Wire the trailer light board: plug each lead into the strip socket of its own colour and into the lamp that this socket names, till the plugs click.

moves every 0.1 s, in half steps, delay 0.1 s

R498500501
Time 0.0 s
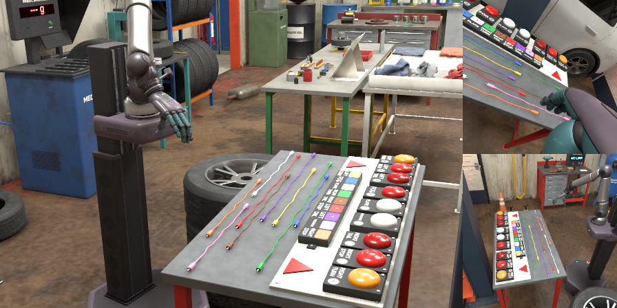C519 R453627667500600500582500443096t515488623i521606624m504606625r487607622l472604602e419525751

Rm500498500
Ri498500500m500481499r500489501l500498501
Ri496500500m500456485r500458494l502476507
Ri495500500m502445462r502437467l506446496
Rm502459456r503450448l507439468
Ri498500500m502483469l505462455
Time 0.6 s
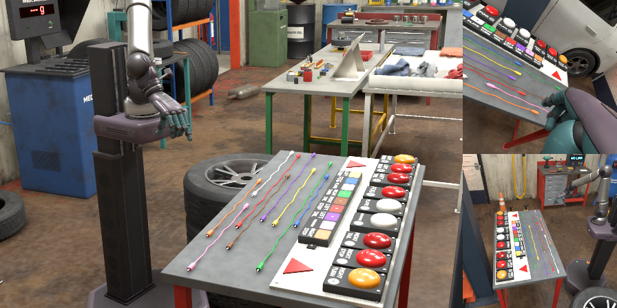C519 R453627667500600500582500443073t515488623i516605624m505547591r489543590l477549597e419525751

Rl501489465
Rm500499494l500500486
Rm500500496r500500495l501500495
R498494501l501501496
R498482501r500501497l500501497e500484500
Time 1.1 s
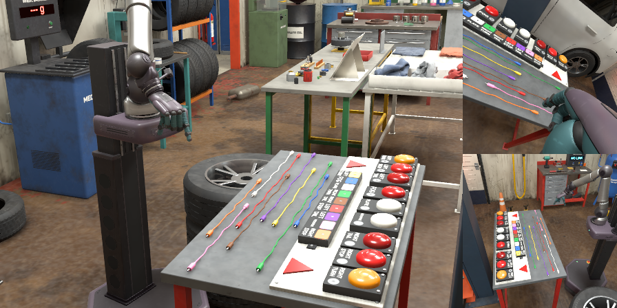C519 R453627667500600500582500443072t515488623i515605624m506544575r490540567l479538561e419525751

R498466501e500466500
R498448501e500450500
R498434501e498444504
R498432501e497442505
R500436500e500442503
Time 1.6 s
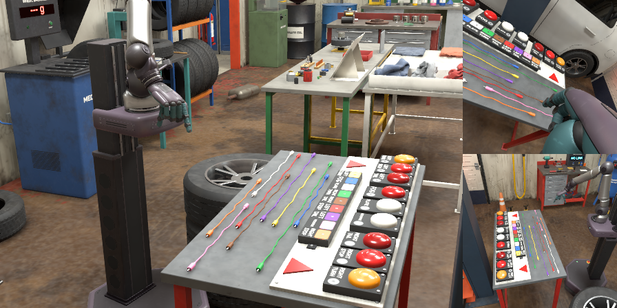C519 R453617667500600500582500443072t515488623i515605624m506544575r490540566l479539560e419516752

R500440500e500442500
R500440500e500442500
R498442501e500442500
R498440501e500442500
R498444501e502442499
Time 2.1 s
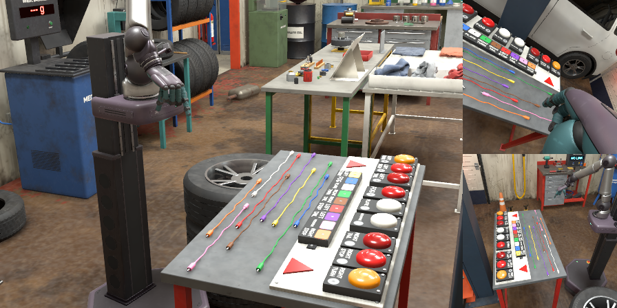C519 R453606667500600500582500443072t515488623i515605624m506544575r490540566l479539560e419505752

R498450501e503444495
R498466501e503454492
hold
hold
hold
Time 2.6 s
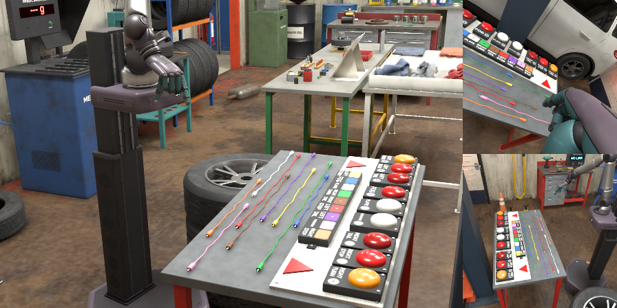C519 R453599667500600500582500443072t515488623i515605624m506544575r490540566l479539560e419497751

hold
hold
B506498502
B515494507
R500500497 B527490512
B538486517
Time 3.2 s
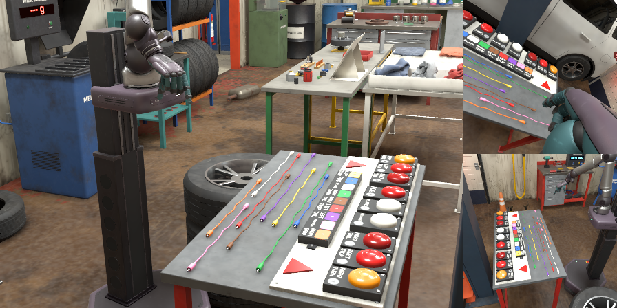C519 R457599664500600500583500444072t515488623i515605624m506544575r490540566l479539560e423497747

B548483520
B555481524
B560479526
B563478528
B564478528
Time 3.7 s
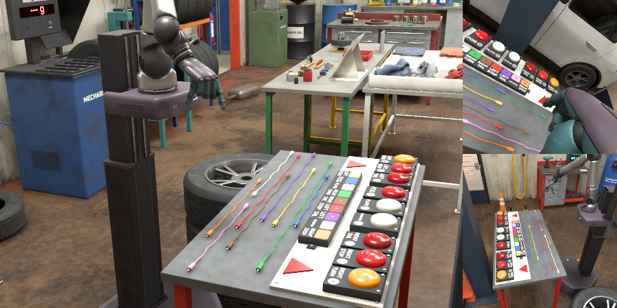C519 R485599644500600500587500452072t515488623i515605624m506544575r490540566l479539560e444497724

B563478528
B561479526
B556481524
B549483521
B539486518
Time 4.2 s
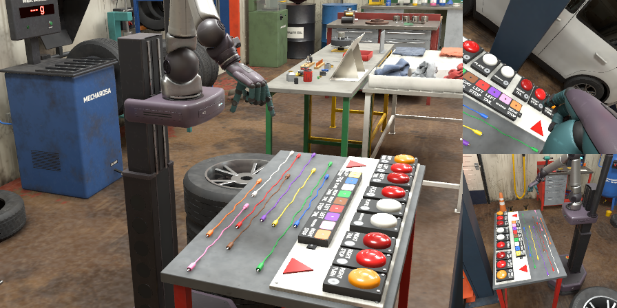C519 R517599626500600500592500460072t515488623i515606624m506544575r490540566l479539560e468497703

B529489514
B519493509
hold
hold
hold
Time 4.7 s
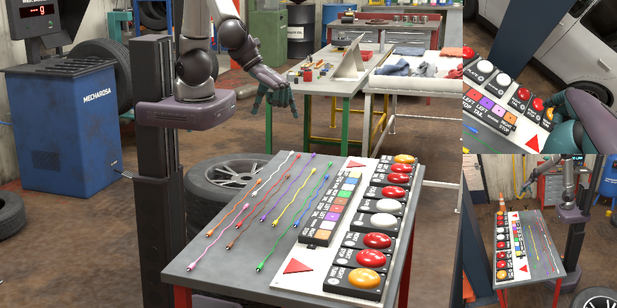C519 R526599622500600500593500462072t515488623i515606624m506544575r490540566l479539560e475497697

hold
hold
hold
hold
hold
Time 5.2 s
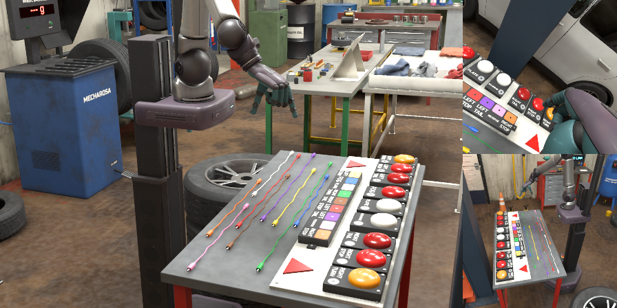C519 R526599622500600500593500462072t515488623i515606624m506544575r490540566l479539560e475497697

hold
E500509
E501532
E502564
E503591
E503601
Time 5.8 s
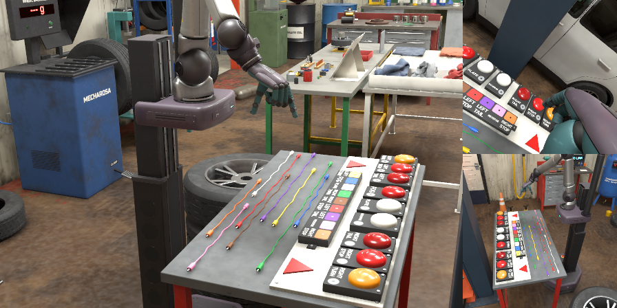C519 R526599622500600500593500462072t515488623i515606624m506544575r490540566l479539560e475497697

E503588
E502558
hold
hold
hold
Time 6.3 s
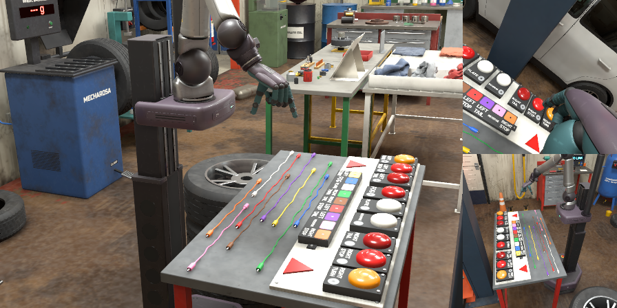C519 R526599622500600500593500462072t515488623i515606624m506544575r490540566l479539560e475497697

hold
hold
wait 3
Re516500505
Re524502508
Re531502511
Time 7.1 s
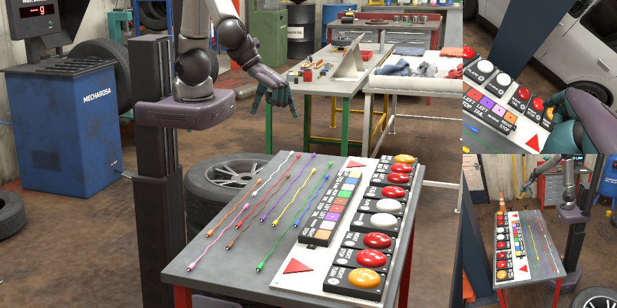C519 R526599622500600500593500462072t515488623i515606624m506544575r490540566l479539560e476497698

Re530504510
Re531504511
Re532504510
Re535506511
Re539506511
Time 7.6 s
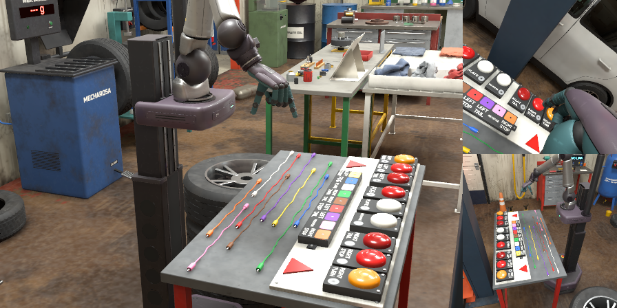C519 R526599622500600500593500462072t515488623i515606624m506544575r490540566l479539560e483498700

Re543510514
Re550512515
Re556514517
Re563518517
Re570522518
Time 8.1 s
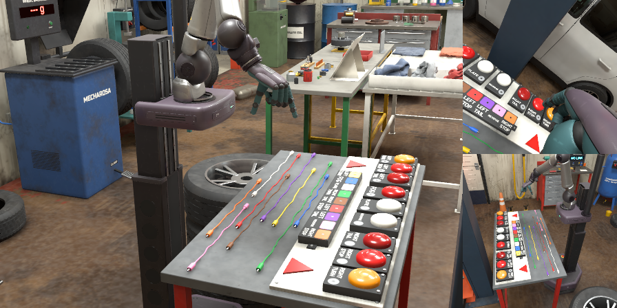C519 R526599622500600500593500462072t515488623i515606624m506544575r490540566l479539560e493500703

Re579530518
Re585536517
Re591544516
Rt500504501i500496501e590548514
R497500504501502488500t500512501i500489501e557534502
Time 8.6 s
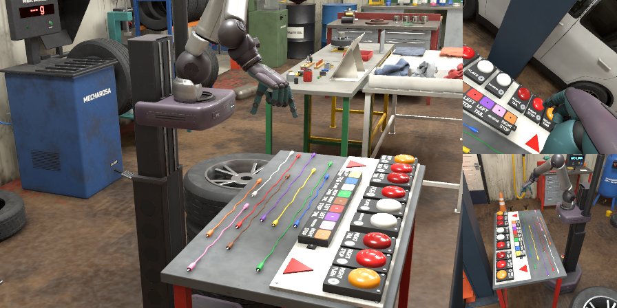C519 R526599622500600500593500462071t515489623i515604624m506544575r490540566l479539560e509507706

R497500508503502476500t500512501i500487501
R496500509506504463500t500513500i500487500
R493500508508506458500t500512500i500487500
R494502510509514457500t500513500i500487500
R498506514511524461500t500513500i500487500e477490478
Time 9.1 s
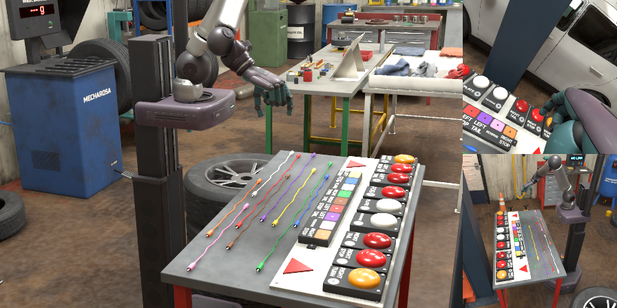C519 R527599624522598503589482459039t515509624i516582625m506544575r490540566l479539560e508507701

R506510524512534471500t500511500i500488500e480488510
R511512535513542482500t500510500i500488500e479484542
R516516544515546495500t500509500i500496500
R517520547515548503500t500508500i500496500
R520524553516548510500t500502499i500495499r500500499
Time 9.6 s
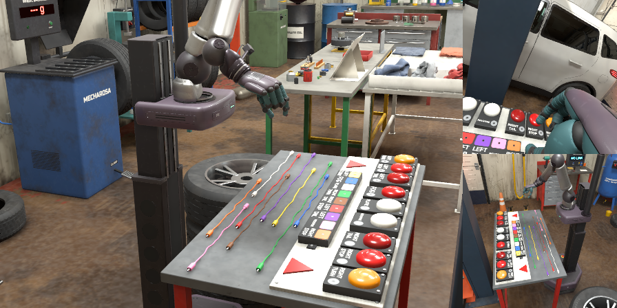C519 R530602630534594504572477434017t515525624i516569625m506544575r490540566l479539560e504504709

R523528553516546514500t501516495i502480494m500500497r500500498l500500498
R526532559515546517500t500504499i500496499m500500499r500500499l501500500e491510606
R526534561514544520500t502519495i502486495m500500498r500500498l501500499
R528536564514544520500t500497501i499504502m500500501r500500501l500500501
R531538565515544521500t501511497i502490497m500500499r500500499l500501499e509532597
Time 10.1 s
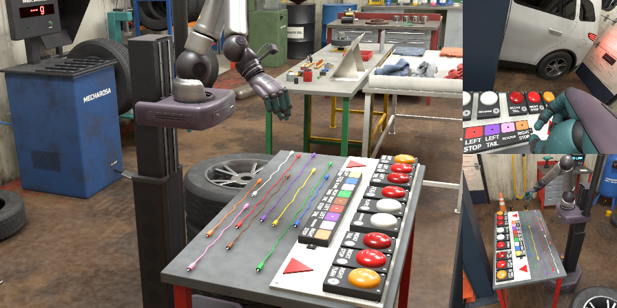C519 R535609642525597505549492413000t516539621i517554621m506544573r490540565l479539559e501505729

R531540565515544521500t499488504i498512504m500500502r500500501l500500501e532554607
R534540566515544521500t499490503e562590626
R535542568515544521500e581626641
R535546569517544520500e582648638
R532550571518544522500
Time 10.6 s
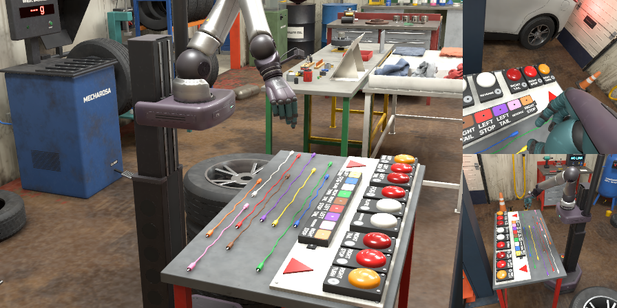C519 R542617656512599511522508403012t515528624i515565625m506544575r490540566l479539559e512523753

R532552571518546522500
R530554572518546522500
R533556573518546522500
R531556574517544520500
R534556575519544520500e522582525
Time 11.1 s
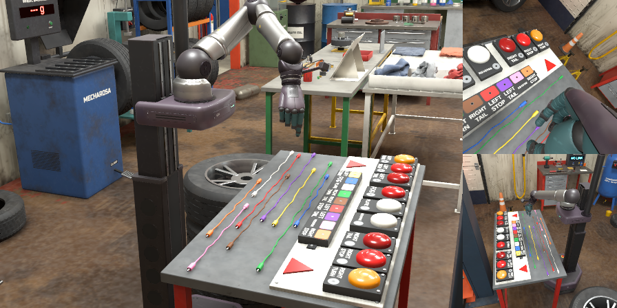C519 R548628672502598520490520403012t515528624i515565625m506544575r490540566l479539559e520548769

R534556575519544520500
R534558575519544520500
R534558575519544520500
R533558573519544520500
R533558573521544519500e530538485
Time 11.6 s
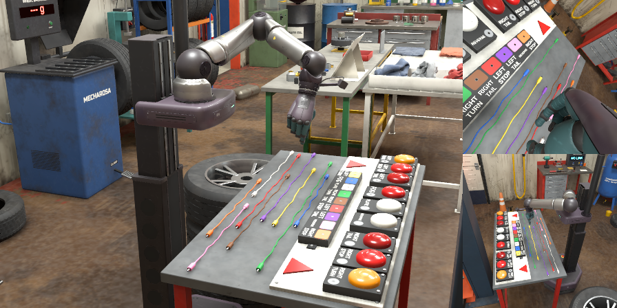C519 R556640687497595533458528414012t515528624i515565625m506544575r490540566l479539559e524560770

R532560571520546517500
R532560571520546517500
R529558570519546515500
R531556570521546514500
R527556567520546512500e532526470
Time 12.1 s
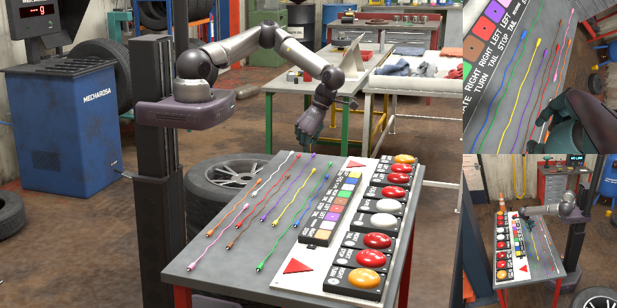C519 R562651703498589545430531436012t515528624i515565625m506544575r490540566l479539559e531566766

R528556564520546512500e530528471
R527554562517546511500
R526554561517546511500
R525552557518548509500
R521550554518548509500
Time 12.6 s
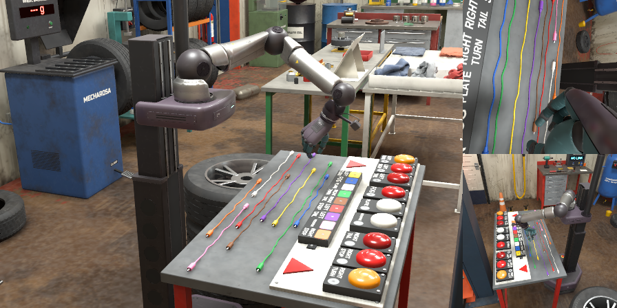C519 R569663716507583555411531465012t515528624i515565625m506544575r490540566l479539559e537571760

R519548551517548507500e522522473
R517546547514548506500
R517544543514548506500
R515540537513550504500
R512538532513550503500
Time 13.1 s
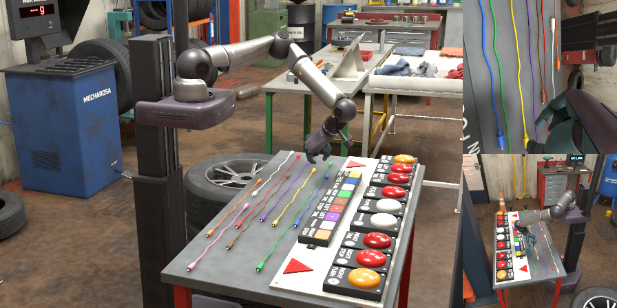C519 R574672725523578558404528500012t515528624i515565625m506544575r490540566l479539559e541574755

R510534529513550503500e510504484
R507530523512548501500e510506484
R506528517509542500500e506506490
R505524511506532499500e506506490
R503516505e503506496
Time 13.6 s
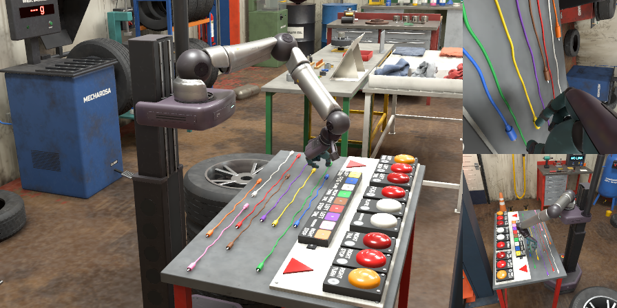C519 R576678730540574554409526531012t515528624i515565625m506544575r490540566l479539559e542575752

R501508502503510501500
hold
R497500499
hold
hold
hold
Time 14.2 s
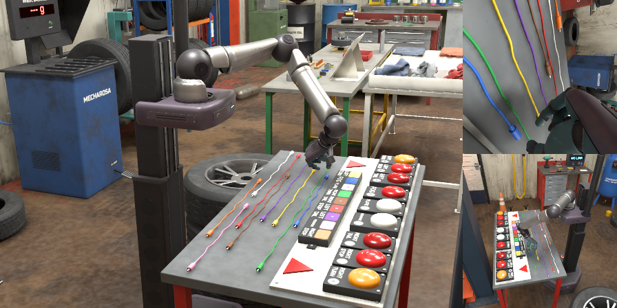C519 R577680730542574553410525536012t515528624i515565625m506544575r490540566l479539559e543576751

hold
R495498498
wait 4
R490470503
R484440504
R480402506e472426528
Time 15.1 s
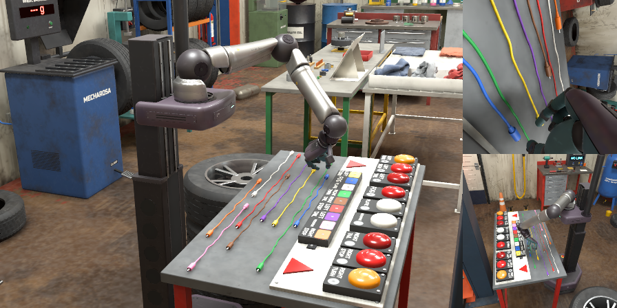C519 R576678730542574553410525536012t515528624i515565625m506544575r490540566l479539559e542573752

R479378506e463416533
R483362506e458408528
R487358505e456404520
R491370500e459412512
R493390499e464418500
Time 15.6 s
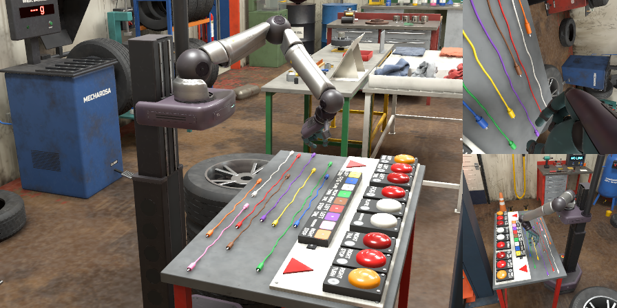C519 R573653732542574552410526536012t515528624i515565625m506544575r490540566l479539559e534555757

R493428499e475442495
R496462500e486464494
R497486499
hold
hold
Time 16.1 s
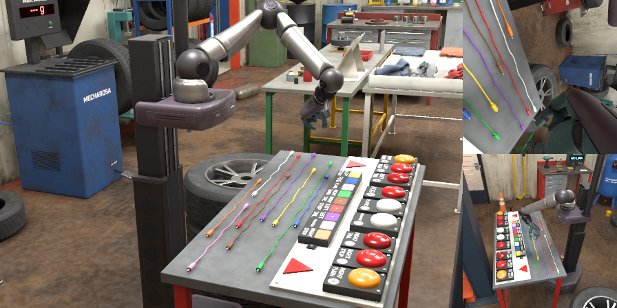C519 R572642732542574553410525536012t515528624i515565625m506544575r490540566l479539559e531547756

hold
hold
R496502500501498497500
R495506498501496497500
R493512499504492495500e508498489
R490518498506490495500e512496480
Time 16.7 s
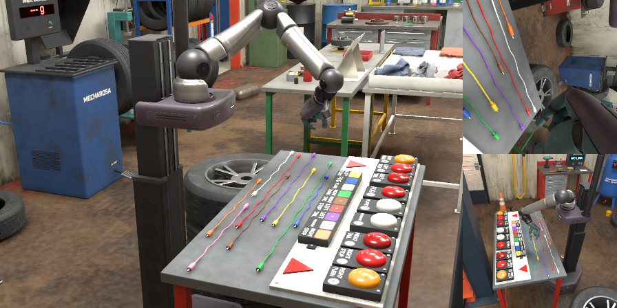C519 R572643732542573554410526534012t515528624i515565625m506544575r490540566l479539559e531547755

R487524500510486493500e515492472
R483528502512484489500e517492467
R480532506513480486500e520492460
R478534509516476483500e521490453
R476534515520472481500e525490447
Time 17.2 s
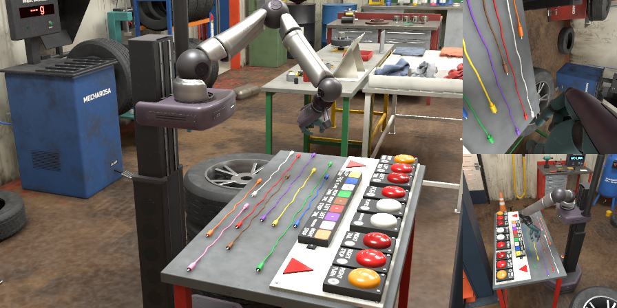C519 R569648733540565564408531526012t515528624i515565625m506544575r490540566l479539559e535546748

R474534520524470477500e525490440
R475532526527468473500e526490433
R473532532528466468500e525490426
R474530538528464463500e523490418
R477528543530464458500e523492414
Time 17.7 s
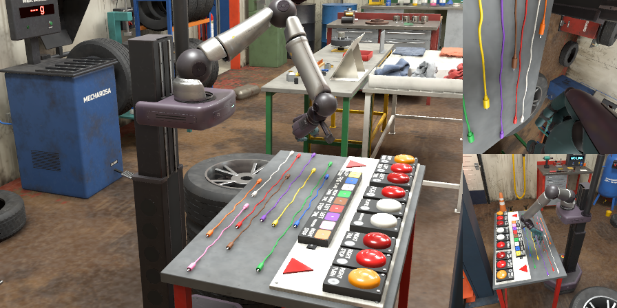C519 R565654739534545583411545512012t515528624i515565625m506544575r490540566l479539559e540544735

R482526548531468455500e522498408
R486526552530472453500e522504403
R492528556526478451500e521510400
R499528559524482450500e518516394
R509526561521488449500e517526388
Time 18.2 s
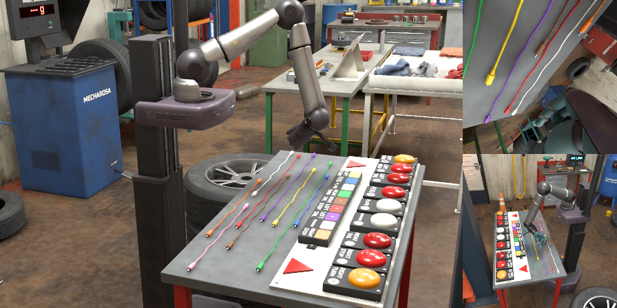C519 R562659751527517595428569508012t515528624i515565625m506544575r490540566l479539559e545544715

R518520562518494448500e512530384
R529512561515500450500e508536379
R539504559511508452500e501542374
R548500550506518459500e494552369
R556498539502528470500e485562366
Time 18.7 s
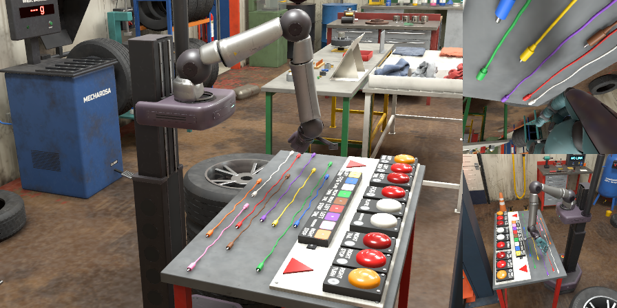C519 R569662763530497595456588516012t515528624i515565625m506544575r490540566l479539559e546552691

R562500525499538485500e477572363
R567498508497548499500e467588360
R570496491497556513500e455598359
R572492474498562526500e443604367
R569490458496562536500e438598383
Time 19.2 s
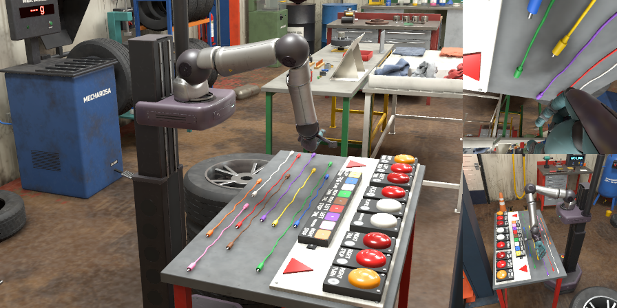C519 R583662764559499581464589528012t515528624i515565625m506544575r490540566l479539559e539569663

R559490445497562547500e436588400
R545490439499556555500e440576418
R524492441501550563500e445564436
R501492450503540568500e452554450
R480488461505528572500e461544464
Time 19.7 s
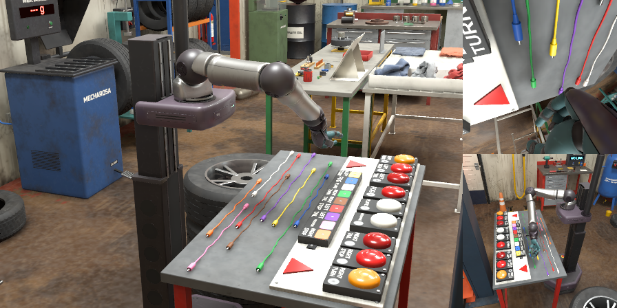C519 R593661752580527554447573543012t515528624i515565625m506544575r490540566l479539559e528584647

R464482469507518571500e468532472
R456474475509508565500e477518481
R452468477508502559500e480506483
R457464473504496552500e487492488
R462462465499490543500e491482491
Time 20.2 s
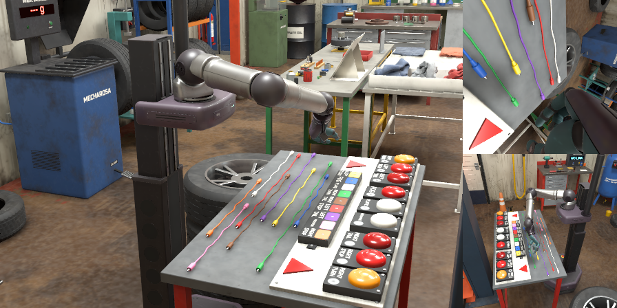C519 R585658746565558550424542551012t515528624i515565625m506544575r490540566l479539559e522588642

R470464459497486533500e495468494
R479466455495484525500
R485468454492484520500e501458502
R491472455492486515500e501462502
R492476459490488512500e502458504
